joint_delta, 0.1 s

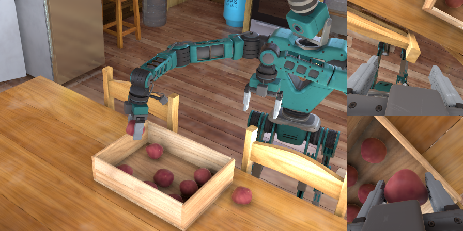R joints 87 51 -77 54 -104 93 -130, 568 -474 932, 9 -9 -99, -74 -68 0, 70. L joints 103 1 -80 80 -79 102 -98, 403 -72 1039, 0 0 -100, 0 -100 0, 94. Torso joints 143. Camera 1755 187 1860, -77 -33 -54, -41 91 3

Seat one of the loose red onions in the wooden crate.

R473453492464486457516493
